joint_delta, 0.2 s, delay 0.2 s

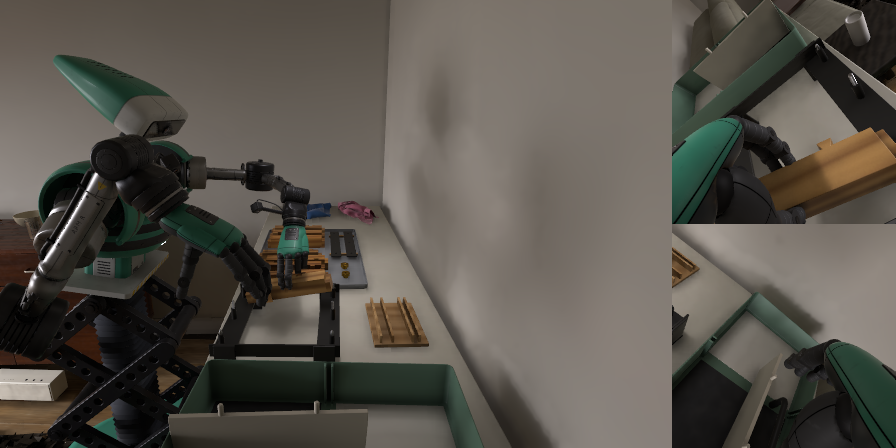R joints 16 66 45 105 72 -106 -2, 400 -524 297, -1 0 -100, 100 -2 -1, 96, tips 15 -12 123, 21 106 124, 4 106 125, -13 107 122, -28 104 102. L joints 94 20 -87 91 99 -57 -26, 459 -111 118, 0 0 -100, 4 100 0, 37, tips 13 -21 124, 25 -72 125, 7 -73 125, -10 -43 56, -22 -42 51. Torso joints 203. Base. Camera 541 -1058 566, 4 95 -30, 100 -4 0

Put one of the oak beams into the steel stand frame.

R500500500501500500500500t500500500i500500500r500500500 L486501492500485514495485t503480495i498510497m499509498r500500500l500500500 B500500500
